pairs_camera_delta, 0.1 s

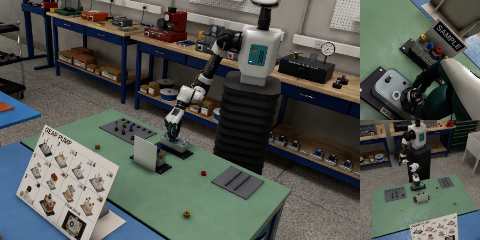R -28 78 1752, -10 91 40, -49 31 -81, 25, tips 15 23 124, 24 63 126, 6 64 125, -10 43 56, -22 42 51. Base. Camera 905, 9 -90 -43

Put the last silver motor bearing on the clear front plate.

position x=+0 y=+5 z=+3 grip=-15 thumb thumb_x=+1 thumb_y=+13 thumb_z=-2 index index_x=-1 index_y=-6 index_z=-1 middle middle_x=+0 middle_y=-5 middle_z=-2 ring ring_x=+0 ring_y=-1 ring_z=+0 little little_x=+0 little_y=+0 little_z=+0 | base forward=+0 left=+0 turn_left=+0.0
